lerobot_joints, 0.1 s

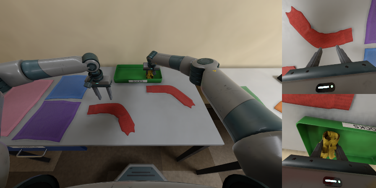R joints 82 8 -102 49 -110 55 -130, 889 -83 837, 47 0 -88, 0 100 0, 45. L joints 87 46 -94 113 85 -85 67, 557 232 902, 0 0 -100, 0 100 0, 61. Torso joints 701. Base. Head 0 49. Camera 135 1 1423, 66 0 -75, 0 -100 0
{"right_j1.pos": 82.3, "right_j2.pos": 8.4, "right_j3.pos": -101.7, "right_j4.pos": 48.7, "right_j5.pos": -109.7, "right_j6.pos": 55.4, "right_j7.pos": -129.6, "right_grip.pos": 35, "left_j1.pos": 86.6, "left_j2.pos": 46.3, "left_j3.pos": -93.9, "left_j4.pos": 112.8, "left_j5.pos": 84.9, "left_j6.pos": -84.9, "left_j7.pos": 67.0, "left_grip.pos": 47, "t1.pos": 701.2, "forward.pos": 0.0, "left.pos": 0.0, "turn_left.pos": 0.0, "pan.pos": -0.1, "tilt.pos": 48.7}

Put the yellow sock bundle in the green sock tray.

{"right_j1.pos": 81.5, "right_j2.pos": 8.2, "right_j3.pos": -101.9, "right_j4.pos": 48.2, "right_j5.pos": -110.1, "right_j6.pos": 54.5, "right_j7.pos": -129.4, "right_grip.pos": 35, "left_j1.pos": 86.6, "left_j2.pos": 46.3, "left_j3.pos": -93.9, "left_j4.pos": 112.8, "left_j5.pos": 84.9, "left_j6.pos": -84.9, "left_j7.pos": 67.0, "left_grip.pos": 47, "t1.pos": 701.3, "forward.pos": 0.0, "left.pos": 0.1, "turn_left.pos": 0.0, "pan.pos": 0.0, "tilt.pos": 48.7}
